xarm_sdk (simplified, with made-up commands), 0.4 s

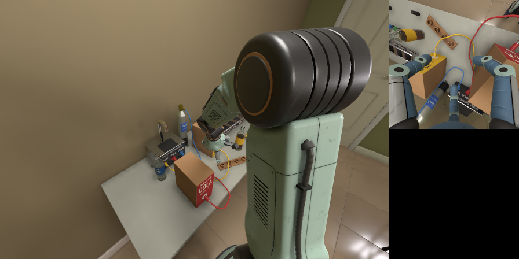R 369 -241 243, 11 -37 -92, 15 93 -35, 87, tips 0 -57 147, 42 24 147, -42 24 147. Base. Head -38 38. Camera 38 158 771, 62 -49 -62, -62 -79 0
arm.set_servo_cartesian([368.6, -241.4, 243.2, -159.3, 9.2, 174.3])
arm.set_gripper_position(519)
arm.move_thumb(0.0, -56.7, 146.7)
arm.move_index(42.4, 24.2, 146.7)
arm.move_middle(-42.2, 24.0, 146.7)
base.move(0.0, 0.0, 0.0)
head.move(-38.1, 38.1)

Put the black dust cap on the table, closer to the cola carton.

arm.set_servo_cartesian([354.5, -337.3, 214.9, -152.7, 18.2, 169.1])
arm.set_gripper_position(325)
arm.move_thumb(0.0, -41.7, 146.7)
arm.move_index(25.6, 14.7, 146.8)
arm.move_middle(-25.4, 14.5, 146.8)
base.move(0.1, 0.0, 0.0)
